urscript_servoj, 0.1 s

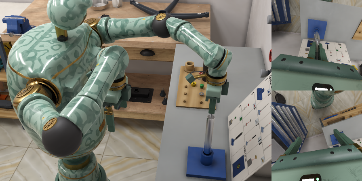R joints 119 46 -84 133 -99 117 -130, 283 -162 360, 0 0 -100, 0 100 0, 110. L joints 109 1 -106 51 146 -107 82, 564 31 289, 0 1 -100, -2 100 1, 10. Torso joints 421. Base. Camera 610 -969 1099, -25 76 -60, 96 28 -4
servoj([2.0845, 0.8075, -1.4640, 2.3295, -1.7293, 2.0410, -2.2620]) # right
rq_move(0) # right
servoj([1.9011, 0.0209, -1.8514, 0.8821, 2.5423, -1.8732, 1.4304]) # left
rq_move(233) # left
set_torso([0.421])
set_base([0.000, 0.000, 0.0000])

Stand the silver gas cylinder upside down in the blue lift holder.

servoj([2.0847, 0.8070, -1.4629, 2.3311, -1.7285, 2.0409, -2.2597]) # right
servoj([1.8870, 0.0266, -1.8527, 0.8976, 2.5195, -1.8514, 1.4282]) # left
rq_move(255) # left
set_base([0.000, 0.000, 0.0001])
